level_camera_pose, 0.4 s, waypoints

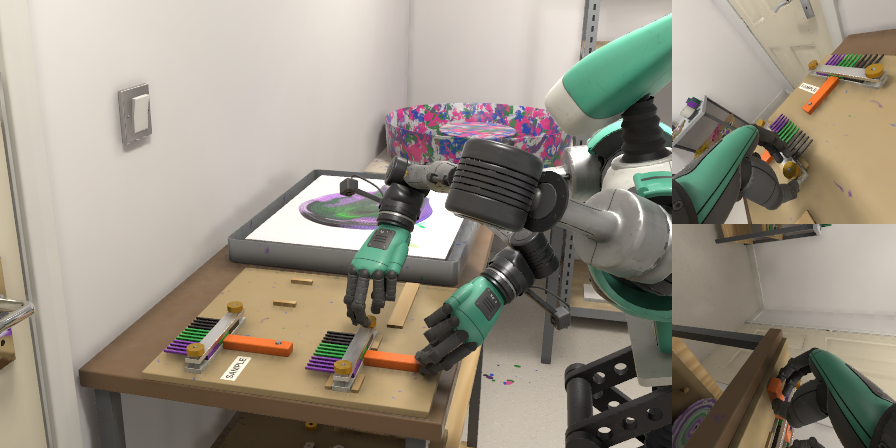R 129 544 1005, -73 65 20, -26 0 -96, 13, tips 15 32 124, 24 65 126, 6 54 123, -10 43 56, -22 42 51. L 49 519 1105, 0 100 0, 51 0 86, 33, tips 16 -23 125, 24 -71 126, 6 -71 125, -10 -41 66, -21 -39 60. Base. Camera 577, 0 32 95, 100 0 0
R532636501427565520474500404013t500500500i500500500m500500500r500500500l500500500 L512630526500600500551500586033t500500500i500500500m500500500r500500500l500500500 B500500500

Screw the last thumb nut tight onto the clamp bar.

R532636501427565520474500403000t502512497i498486496r500499500l501500500 L512633526500600500551500586033t501500499m500499500
